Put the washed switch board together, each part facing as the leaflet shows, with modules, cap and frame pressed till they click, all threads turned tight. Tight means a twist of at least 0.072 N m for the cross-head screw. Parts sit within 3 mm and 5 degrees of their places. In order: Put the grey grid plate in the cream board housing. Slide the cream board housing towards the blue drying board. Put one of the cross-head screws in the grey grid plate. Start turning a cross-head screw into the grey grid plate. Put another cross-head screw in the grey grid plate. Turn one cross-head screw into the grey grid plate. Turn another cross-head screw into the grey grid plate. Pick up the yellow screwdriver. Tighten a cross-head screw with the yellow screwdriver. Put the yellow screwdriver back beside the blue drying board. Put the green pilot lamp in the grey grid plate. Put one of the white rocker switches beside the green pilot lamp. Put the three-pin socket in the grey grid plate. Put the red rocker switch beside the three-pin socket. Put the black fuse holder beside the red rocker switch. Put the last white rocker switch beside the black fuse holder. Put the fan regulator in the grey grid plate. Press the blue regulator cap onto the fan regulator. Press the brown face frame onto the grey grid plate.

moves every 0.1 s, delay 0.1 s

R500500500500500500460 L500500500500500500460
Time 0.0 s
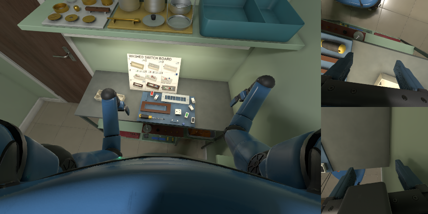C562 R632680347500600500600500498094e585637284 L433696339500600500400500502094e445651261

R500500499500504500460 L503500502500498500460
R500501499500510500460 L507500505500495500460
R499503498500516500460 L515500510500489500500
R499504498500523500463 L524501517500482500500
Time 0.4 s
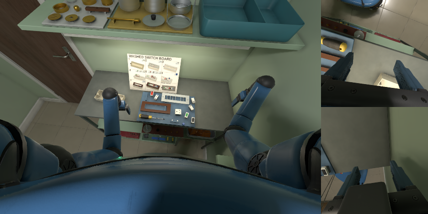C562 R632681347500600500599500487064e585637284 L435696341500600500400500496086e445651262

R499506497500530500500 L532502524500475500460
R499507497500537500500 L539502529500470500470
R499508497500541500500 L544502531501468499500
R499508496500543500500 L545502532501466499500
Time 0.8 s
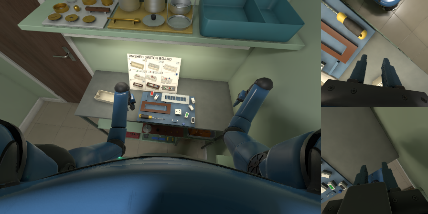C562 R631683346500600500581500441034e584638283 L450697352499600499410499457034e448649271

R498507495500544500500 L542502530500468499500
R498507496500543500500 L538501528500471500500
R498507496500543500500 L531501523501476500500
R498507496501543500500 L525500518501481499500
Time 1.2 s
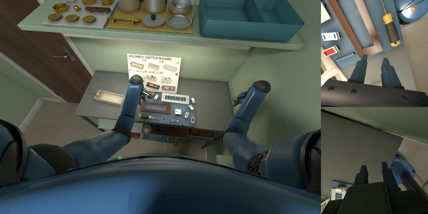C562 R630687344500600499527499404034e583640281 L468698365499600499439499421034e454643285

R499507496501543500500 L517500512501486499500
R498507496500543500500 L511500508500491499500
R498508495500543500500 L506500504500496500500
R498508496500543500500
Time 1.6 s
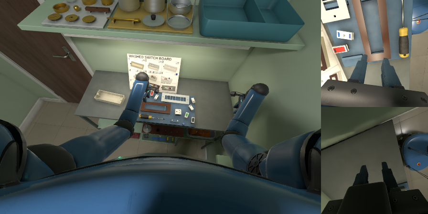C562 R630690342500600500462500408034e582641279 L475698370500600500454500411034e457639292

R498507496500543500500
R498507496500543500500
R499507496500543500500
R498507496500543500500
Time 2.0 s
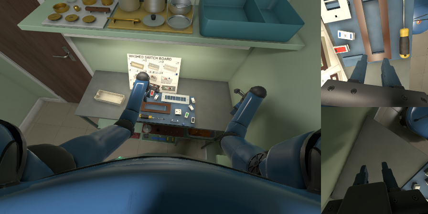C562 R629694340500600500413500451034e581642277 L475698370500600500455500411034e458639292

R498507496500540500500
R499507497500537500500
R499505498500531500500
R499503498500523500500
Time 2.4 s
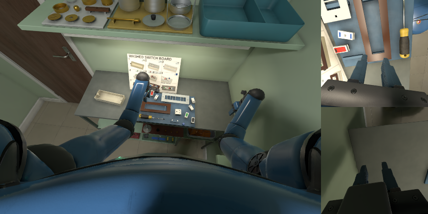C562 R628697339500600500401500514034e580643276 L475698370500600500455500411034e458639292

R499502498500517499500
R500502498500514499500
R500501499500509500500
hold
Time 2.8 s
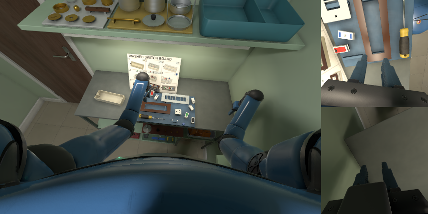C562 R628698338500600500406500534034e579643275 L475698370500600500455500411034e458639292

R500500500
hold
hold
B502503502
B506512506
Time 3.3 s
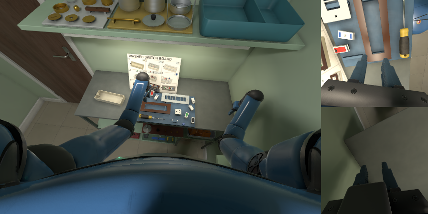C562 R628699338500600500406500535034e579643275 L475698370500600500455500411034e458639292

B512523512
B517533518
R493498503500500499500 B521542523
R494498503 B524550526
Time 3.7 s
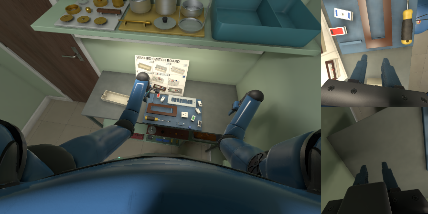C562 R627699339499600500406499535034e580643274 L474698370499600500455500411034e459639292

B526554529
B527555530
B527554529
B525550527
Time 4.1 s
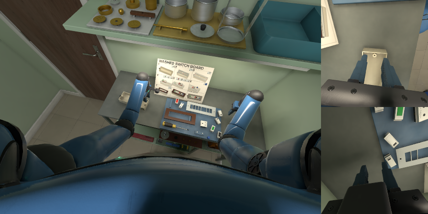C562 R628698338500600500406500535034e584643272 L476699370500600500455500411034e462639290

B522545525
B519538521
B514528515
B509517509
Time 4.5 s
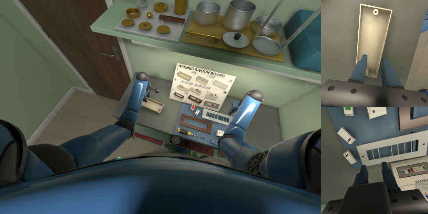C562 R629698338501600500406501535034e583643273 L476699370500600500455500411034e461639290

hold
hold
hold
hold
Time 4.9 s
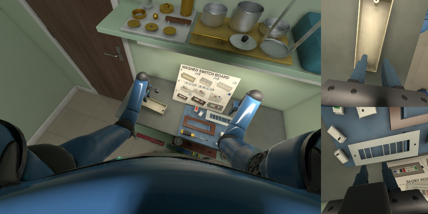C562 R628699338500600500406500535034e578643275 L475698370500600500455500411034e457639292

hold
hold
R498504500 L496505500 B500500500
R502511498 L497511497
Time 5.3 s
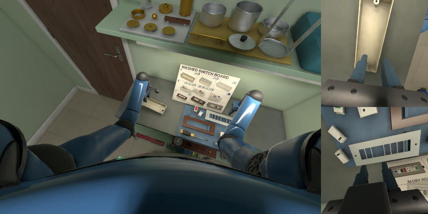C562 R629699338500600500406500535034e580643274 L476699370500600500455500411034e459639291

R506521496500499502500 L496520494
R507530495 L494528493
R506536495501499502500 L492534493
R505536496501499502500 L490537494500500499500
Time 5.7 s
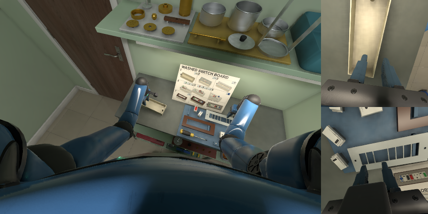C562 R629710337498600500406498534034e580643275 L472709368500600500455500411034e456640291

R502531498 L493533496
R500525499 L497526498
R501516500 L499517499
R501509500 L500509500
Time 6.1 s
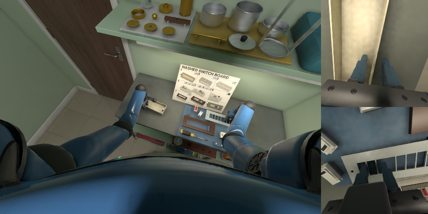C562 R631723336496600500406496533034e584641277 L470723366501600499455500411034e456640291

R500506498 L501503500
R499506498
hold
hold
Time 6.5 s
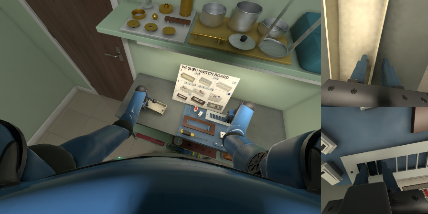C562 R632723337497600501406497533034e585641278 L471724366501600500455500411034e457639292

hold
hold
L502500501
hold
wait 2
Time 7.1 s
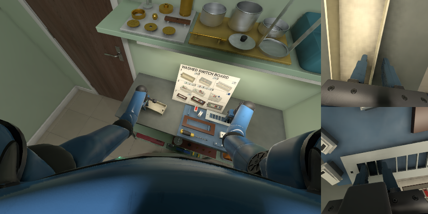C562 R632723337497600501406497533034e585641278 L471724366501600500455500411034e457639293

R498500500
R497495501500500500500
R501494500
R504496499500499501500
R503499499
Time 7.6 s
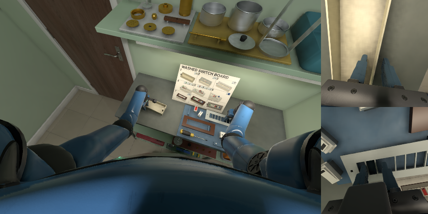C562 R631722336498600501406497533034e583641276 L470724366500600500455500411034e456639292

R500502499
R499506499
R499509500
R500507500
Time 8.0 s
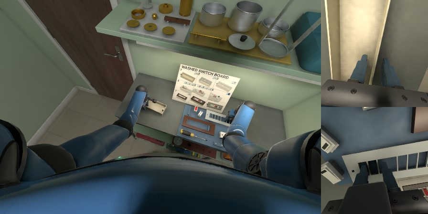C562 R632723336497600501405496532034e584641278 L471724366500600500455500411034e456639292

R500502500
hold
hold
R500500500500500500476 L501499499500499500466
